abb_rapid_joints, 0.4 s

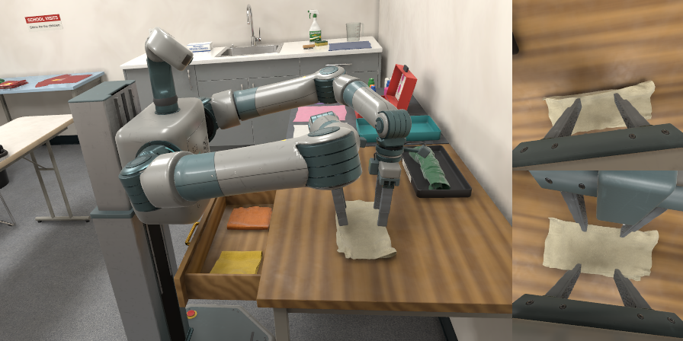R joints 105 19 -100 118 -90 80 -81, 515 -16 872, 17 0 -99, 0 -100 0, 79. L joints 100 11 -100 82 106 -85 -110, 618 -17 870, -9 0 -100, 0 -100 0, 79. Torso joints 574. Base. Camera 471 -1057 1497, -16 89 -42, 99 14 -9
T_ROB_R: MoveAbsJ [104.6,19.0,-100.3,118.0,-90.3,80.4,-81.3], vmax, fine, tool0;
T_ROB_R: g_MoveTo 78.9;
T_ROB_L: MoveAbsJ [100.4,10.7,-99.8,82.2,105.7,-85.4,-110.4], vmax, fine, tool0;
T_ROB_L: g_MoveTo 79.0;
Set_torso [574.4];
Set_base [0.0,0.0,0.0];

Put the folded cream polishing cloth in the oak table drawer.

T_ROB_R: MoveAbsJ [102.1,18.7,-102.0,118.0,-93.6,79.2,-80.6], vmax, fine, tool0;
T_ROB_L: MoveAbsJ [98.7,10.6,-101.5,82.8,104.3,-82.9,-110.0], vmax, fine, tool0;
